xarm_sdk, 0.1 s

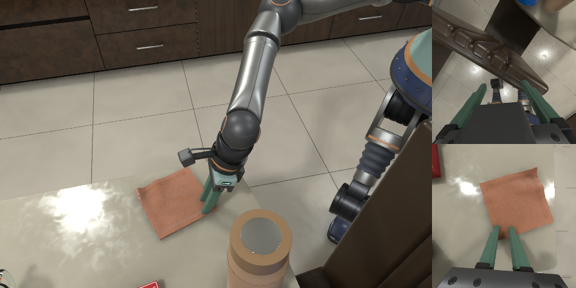R 586 -406 775, 20 -23 -95, -75 -66 0, 21. L 410 21 1045, 0 0 -100, 0 -100 0, 80. Camera 926 -142 1446, -55 -38 -74, -55 84 -2
right.set_servo_cartesian([585.7, -406.2, 775.5, 179.9, -17.9, -48.9])
right.set_gripper_position(222)
left.set_servo_cartesian([410.0, 21.2, 1044.7, -180.0, 0.0, 0.0])
left.set_gripper_position(850)

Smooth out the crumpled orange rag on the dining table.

right.set_servo_cartesian([577.6, -370.1, 778.8, 179.6, -13.4, -62.8])
right.set_gripper_position(647)
left.set_servo_cartesian([410.3, 21.3, 1044.7, -180.0, 0.0, 0.0])
